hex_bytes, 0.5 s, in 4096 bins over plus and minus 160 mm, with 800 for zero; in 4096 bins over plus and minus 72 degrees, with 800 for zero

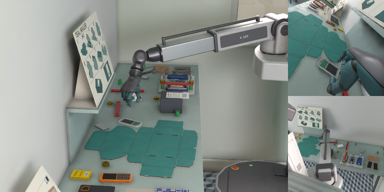R -47 857 2064, 7 100 -3, -50 1 -87, 29, tips 16 14 107, 16 81 108, 6 36 86, -9 31 78, -18 32 70. Base. Camera 941, 0 37 93, 100 0 0

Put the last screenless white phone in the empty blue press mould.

7E69649EC7F7800822AEE800800800800800800800800800800800800800800800800800800
